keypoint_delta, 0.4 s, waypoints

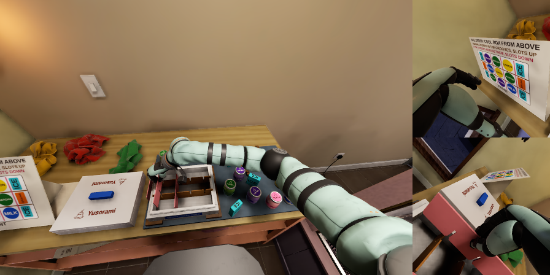R -187 504 282, -11 99 5, -99 -10 -10, 0, tips 14 35 104, 18 44 105, 4 44 105. L -599 320 140, 0 100 0, 99 0 -16, 81, tips 13 10 103, 18 -89 104, 3 -90 105. Base. Camera 645, 0 69 72, 100 -1 0

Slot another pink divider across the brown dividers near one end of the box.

R502504498494500503494499502t505535477i498477486m500485491 L499501500 B500500500
